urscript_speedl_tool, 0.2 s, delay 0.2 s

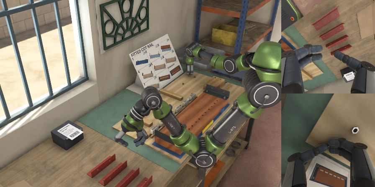R 322 1019 1855, 0 100 0, 6 0 -100, 2, tips 0 -10 129, 12 9 130, -12 8 131. L -55 838 916, -8 100 -1, -95 -8 -31, 26, tips 0 22 129, 12 -21 130, -12 -21 130. Base. Camera 1033, -1 54 84, 100 2 0

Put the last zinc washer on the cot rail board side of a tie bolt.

speedl(in_tool([0.005, 0.028, -0.157, 0.00, 0.00, 0.00]), a=5) # right
rq_move(255) # right
set_thumb([0.000, 0.000, 0.000]) # right
set_index([0.000, 0.000, 0.000]) # right
set_middle([0.000, 0.000, 0.000]) # right
speedl(in_tool([0.000, 0.000, 0.000, 0.00, 0.00, 0.00]), a=5) # left
rq_move(202) # left
set_thumb([0.000, 0.000, 0.000]) # left
set_index([0.000, 0.000, 0.000]) # left
set_middle([0.000, 0.000, 0.000]) # left
set_base([0.000, 0.000, 0.00])
